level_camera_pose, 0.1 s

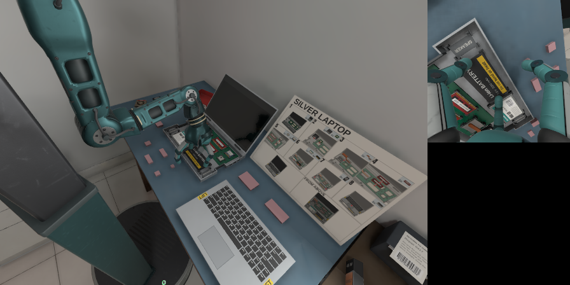R -40 586 478, -20 97 -12, -90 -13 41, 100, tips 0 -62 152, 48 28 153, -49 28 151. Base. Camera 1419, 6 72 69, 100 -8 0
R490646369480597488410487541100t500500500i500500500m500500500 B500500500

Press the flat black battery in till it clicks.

R490647369479597485410487542096t500503501i502501500m501500502
